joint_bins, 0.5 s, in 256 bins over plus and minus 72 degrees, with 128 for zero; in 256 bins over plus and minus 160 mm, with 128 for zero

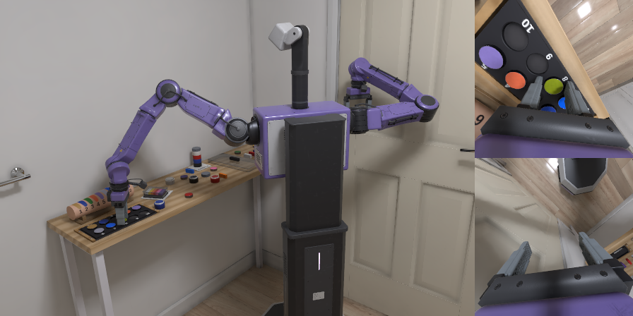R joints 78 95 135 129 -5 -151 101, 321 -368 279, 0 0 -100, 0 100 0, 94. L joints 153 48 -85 97 51 -44 -25, 66 706 23, 1 5 -100, -99 14 0, 45. Torso joints 755. Base. Camera -1455 510 756, 93 -16 -33, -19 -98 -5

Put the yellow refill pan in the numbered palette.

128 128 128 128 128 128 127 255 129 120 125 132 128 123 132 119 128 128 128 128
